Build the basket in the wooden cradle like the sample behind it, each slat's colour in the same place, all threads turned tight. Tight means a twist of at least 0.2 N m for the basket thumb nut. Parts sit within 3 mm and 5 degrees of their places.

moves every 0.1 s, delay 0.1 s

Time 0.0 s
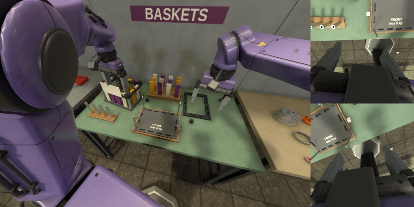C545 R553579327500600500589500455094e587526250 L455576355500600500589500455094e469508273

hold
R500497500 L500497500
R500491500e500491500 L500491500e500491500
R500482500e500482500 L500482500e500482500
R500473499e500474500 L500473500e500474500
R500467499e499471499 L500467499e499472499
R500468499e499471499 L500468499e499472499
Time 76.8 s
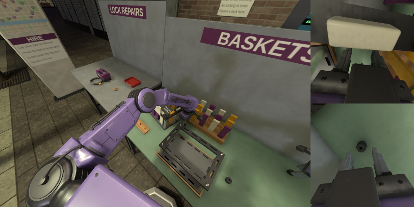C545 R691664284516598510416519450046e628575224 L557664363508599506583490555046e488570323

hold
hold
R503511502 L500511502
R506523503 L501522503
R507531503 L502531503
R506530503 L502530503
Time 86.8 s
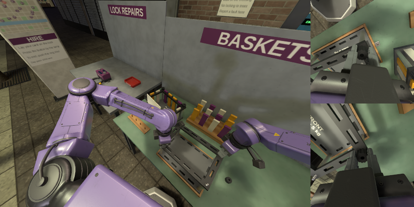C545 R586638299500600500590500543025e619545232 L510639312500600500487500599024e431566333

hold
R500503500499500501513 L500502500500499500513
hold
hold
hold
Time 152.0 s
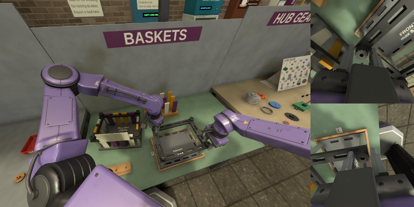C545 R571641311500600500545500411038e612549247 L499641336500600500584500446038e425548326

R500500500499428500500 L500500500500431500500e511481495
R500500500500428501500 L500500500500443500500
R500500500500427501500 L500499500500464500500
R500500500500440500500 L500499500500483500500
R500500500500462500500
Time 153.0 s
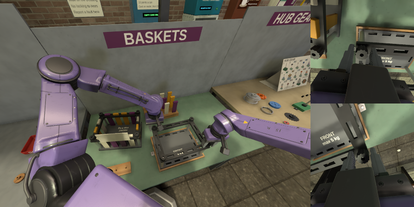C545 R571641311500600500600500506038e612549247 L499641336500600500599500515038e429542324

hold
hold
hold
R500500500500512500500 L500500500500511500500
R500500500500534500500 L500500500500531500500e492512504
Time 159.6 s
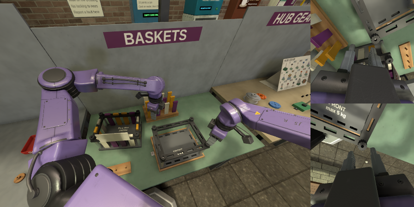C545 R571626311500600499566500575038e612544243 L501623350500600500465500406034e423552327

L506511543500476500500
L506513543500476500500
L506514543501476500500e523507509
L506515542501477500500e524509509
L507515542501477500500e526511509
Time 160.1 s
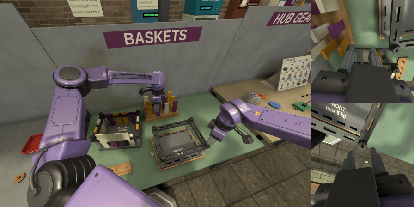C545 R571626311500600499566500575038e612544243 L504627367500600499499499400034e432554330

L506515542501477500500
L506515541501481500500
L505513537501487500500
L504509525
L502505513
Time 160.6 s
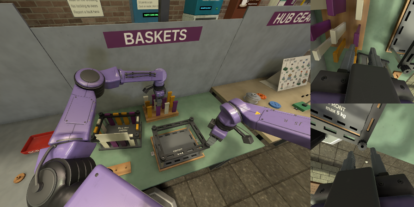C545 R571626311500600499566500575038e612543243 L506633384500600499526500403034e444558333

hold
hold
hold
hold
L500511500499500499500
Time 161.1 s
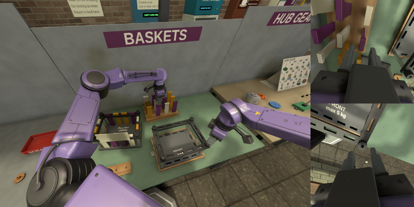C545 R571626311500600499566500575038e612544243 L507634386500600500526500404034e444559333

L500520500497500499500
L500527499
L500526499
L500518499
hold
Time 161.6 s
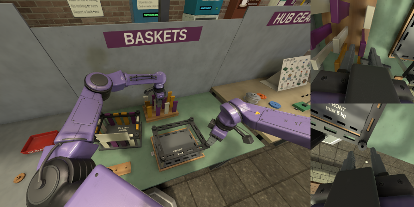C545 R571626311500600499566500575038e612544243 L507642386501600497526497404034e446563334

hold
hold
L500500500500500500466
hold
hold
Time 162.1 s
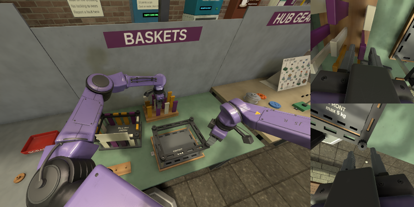C545 R571626311500600499566500575038e612544243 L507643386501600497526497404033e446563334

hold
L500498500
L500487500e496497499
L500472500e494492498
L500457499
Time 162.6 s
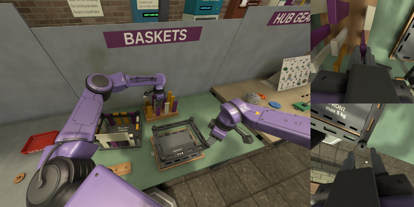C545 R571626311500600499566500575038e612544243 L507640386501600497527497404013e445562334

L501448496
L503446483
L505450469
L507457454
L508462445e479474487
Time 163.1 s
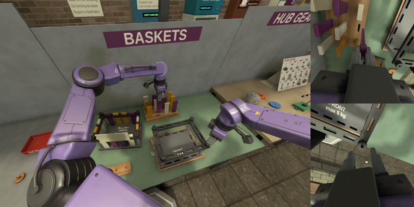C545 R571626311500600499566500575038e612544243 L508619378501600498526498404013e440551330

L508467440
L509470438500500500500
L509472437
L510473436
L510473435e494477484
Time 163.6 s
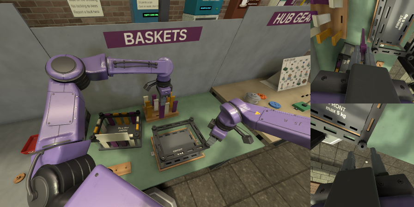C545 R571626311500600499566500575038e612544243 L512607353501600499527499404013e433541324

L510473435e497477484
L510474435500501501500e499477483
L510474435e502476482
L510475435e504476481
L510477435500500500500e506476481
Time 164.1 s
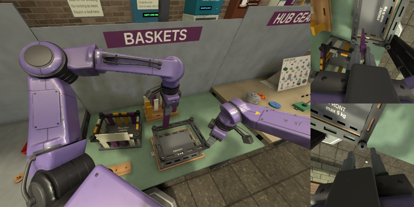C545 R571626311500600499566500575038e612544243 L516596327500600499526499403013e433531317

L510483434e509477481
L510493434e512480483
L509509441e516486489
L508525452e518493495
L505534469500500500500e517499502
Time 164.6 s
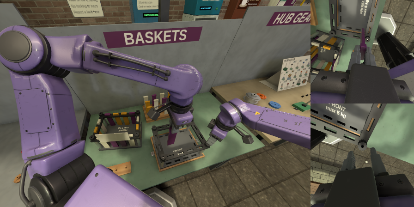C545 R571626311500600499566500575038e612544244 L519594302500600500526500403013e438523311

L503536483
L501526493
hold
hold
L500501499
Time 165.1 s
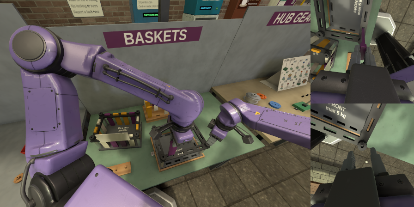C545 R571626311500600499566500575038e612544243 L520604297500600500526500403013e441524312

hold
hold
L500507500
L499514499
L499521499
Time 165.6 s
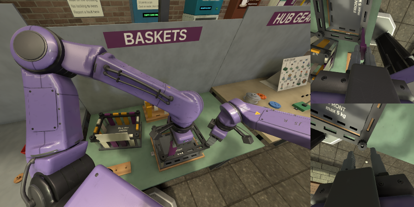C545 R571626311500600499566500575038e612544243 L520606297500600500526500403013e442524313

L499525499
L500536500e513511511
L500547500e519514514
L500557500e524518517
L500560499e527519516
